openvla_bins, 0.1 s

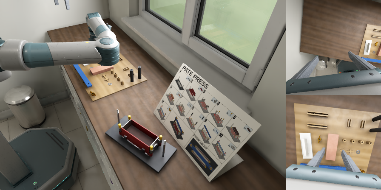R -263 -215 1273, 0 74 68, 49 59 -64, 70. L -559 -624 1417, 0 74 68, 76 44 -48, 128. Base. Camera 795, 0 -73 -68

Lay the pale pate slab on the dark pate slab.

128 131 131 128 128 128 139 128 128 128 128 128 128 255 128 128 128
